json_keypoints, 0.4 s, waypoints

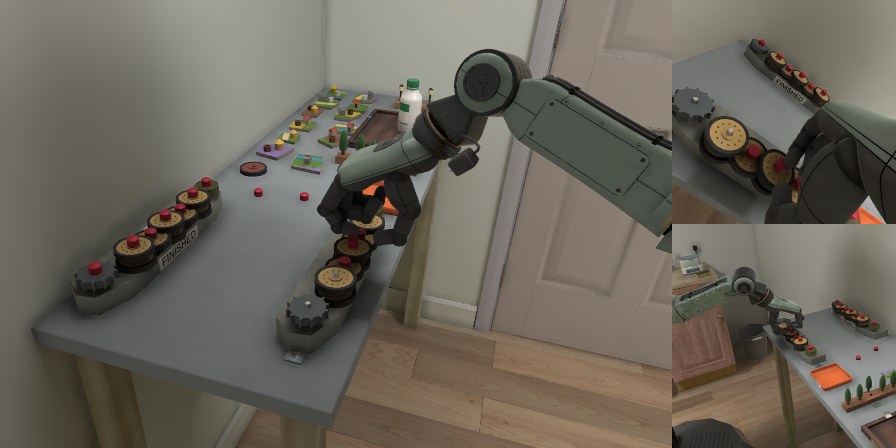R 517 24 802, 3 1 -100, 95 31 3, 9, tips 22 36 129, 24 75 126, 8 52 89, -13 48 80. Base. Camera 185 562 1198, 50 -70 -51, -80 -59 3
{"arm": {"points": [513.9, 22.9, 921.7, 503.8, 19.3, 801.3, 531.0, 28.2, 802.1], "thumb": [21.8, 35.9, 128.6], "index": [24.3, 74.9, 125.8], "middle": [7.7, 52.5, 89.4], "ring": [-13.3, 48.4, 79.6]}, "base": [0.0, 0.0, 0.000]}

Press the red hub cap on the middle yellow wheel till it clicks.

{"arm": {"points": [509.2, 24.0, 896.8, 495.1, 18.9, 776.8, 523.6, 28.3, 776.8], "thumb": [21.8, 36.0, 128.6], "index": [22.4, 78.0, 133.8], "middle": [7.4, 52.9, 89.1], "ring": [-13.2, 48.4, 79.5]}, "base": [-0.1, 0.0, 0.000]}
